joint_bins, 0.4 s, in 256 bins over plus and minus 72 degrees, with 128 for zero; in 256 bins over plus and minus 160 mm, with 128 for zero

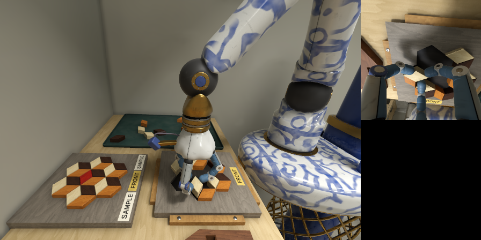R joints -52 27 -34 121 28 41 114, 406 165 35, -4 5 -100, -43 -90 -3, 26, tips 0 -23 133, 14 9 130, -19 13 133. Torso joints 511. Base. Camera 462 467 338, -5 -91 -41, -100 3 5

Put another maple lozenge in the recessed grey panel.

129 130 130 129 130 126 126 19 128 128 128 128 128 128 128 128 128 128 128 128 128
